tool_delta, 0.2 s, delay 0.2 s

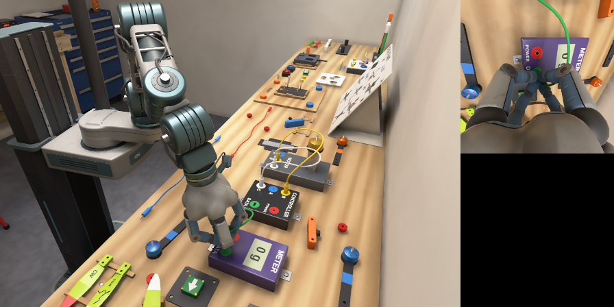R -13 499 430, 22 97 -7, 35 -14 -93, 4, tips 0 -11 152, 13 0 153, 0 12 153, -6 0 150. Base. Camera 570, 0 55 84, 100 -1 0

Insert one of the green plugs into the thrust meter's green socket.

R493491492502499501526t500490505i514500506m500515507r483500508
